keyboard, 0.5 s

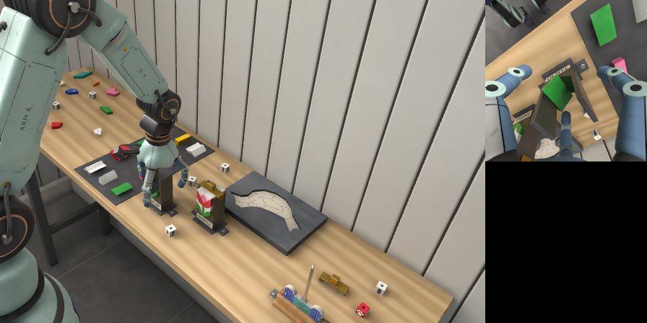R -156 757 865, -5 100 5, 24 -3 97, 104, tips 0 -64 147, 51 29 147, -50 29 147. Base. Camera 820, 5 61 79, 100 -8 0

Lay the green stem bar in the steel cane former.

> d3 r7 s2 i8 q1 j9 x26 thumb 0 14 0 index -9 -5 0 middle 8 -5 0
